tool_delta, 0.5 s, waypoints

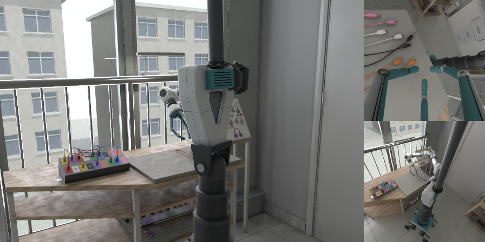R 26 382 1598, 40 73 -56, -47 -36 -81, 31, tips 0 -22 200, 19 11 200, -19 11 200. Base. Camera 533, 0 18 98, 100 1 0

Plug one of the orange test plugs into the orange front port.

R500469533493504507499t500500500i500500500m500500500 B500500500
